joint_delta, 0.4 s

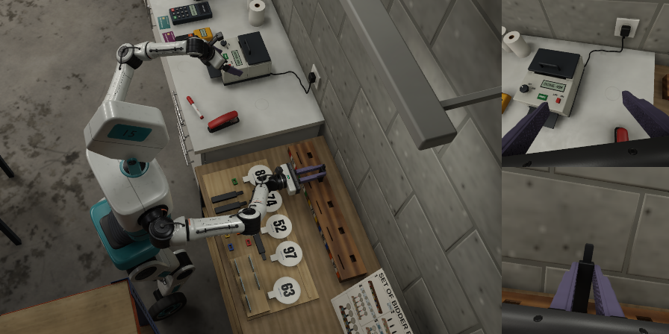R joints 83 22 -124 70 -11 -67 -49, 769 -233 126, 97 -23 0, -23 -97 0, 25. L joints 112 47 -82 88 75 -90 -132, 619 292 361, 61 9 -79, 14 -99 0, 128. Torso joints 344. Base. Camera -86 -936 2058, 27 39 -88, 86 -51 4

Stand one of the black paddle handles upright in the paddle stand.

R480496509484489504504476 L500501500501500500500500 B500500500
